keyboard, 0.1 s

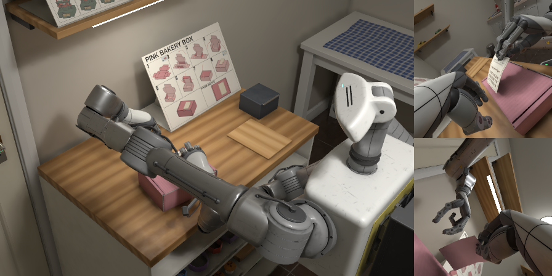R -29 1020 1200, -19 33 92, -33 -91 26, 0, tips 18 45 133, 25 58 135, 7 56 135, -11 47 60. L -168 1044 1262, 5 100 2, -89 6 -45, 29, tips 15 -28 134, 25 -74 135, 7 -74 135, -11 -43 71. Base. Camera 2040, 2 62 78, 100 -3 0

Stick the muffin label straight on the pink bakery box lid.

R> f5 w2 q1
